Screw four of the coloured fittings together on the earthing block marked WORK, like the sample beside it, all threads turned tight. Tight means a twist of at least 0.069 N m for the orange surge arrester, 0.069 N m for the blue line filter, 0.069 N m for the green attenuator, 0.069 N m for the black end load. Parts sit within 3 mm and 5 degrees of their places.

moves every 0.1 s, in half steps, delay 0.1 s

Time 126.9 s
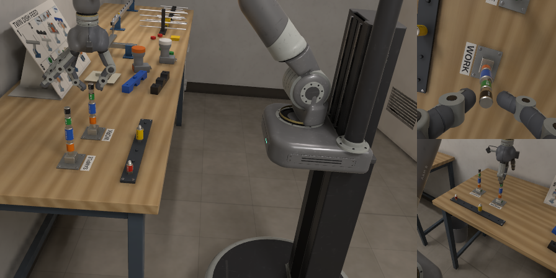C528 R422624551500600500402500479024t500475676i530624658m500523678r470625657e519538549

R500498500500398500500
R500500500500398500500
R500500500500398500500
R500500500501398498500e497502512
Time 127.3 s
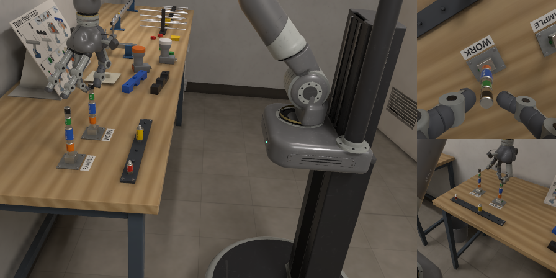C528 R422624551500600500455500411024t500475676i530624658m500523678r470625657e520538553

R499500502501398498500
R498500499500396500500
R500500500500396500500
R502500501500400500500t500504500m500496500
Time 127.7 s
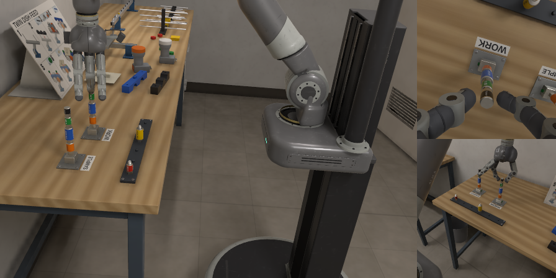C528 R422624551500600500533500406024t500475676i530624658m500523678r470625657e519538557

R500500500500414500500m500495500
R500500500500432500500t500504500
R500498500500460500500t500504500m500495500
Rt500504500m500495500
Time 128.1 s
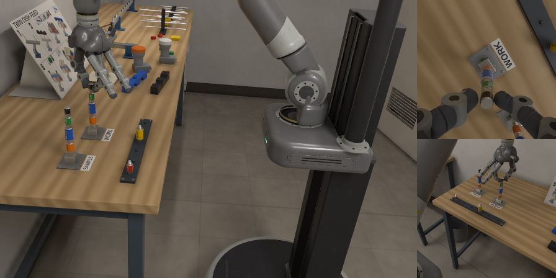C528 R422624552500600500584500446017t500478676i530624658m500519678r470625657e519538561

Rt500504500m500495500
Rt500501500m500498499
R499500502500506500500t500504498i500499501m500492496r500497503
R499502502500534500500t500508497i500495504m500486494r500493506
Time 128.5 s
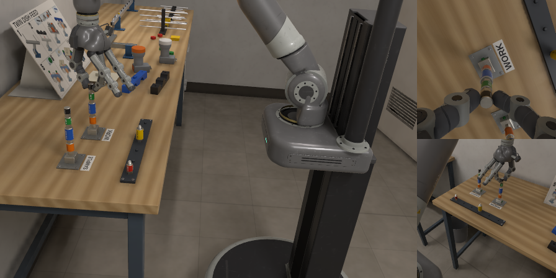C528 R422624551500600500587500451013t500481676i530624658m500517679r470625657e519539561

R500500500500566500500t500510495i500491507m500482492r500493506
R500500500500586500500t500509496i500492507r500492506
R499500502500598500500t500510496i500492506r500492506
R500498500500602500500i500492506r500492506
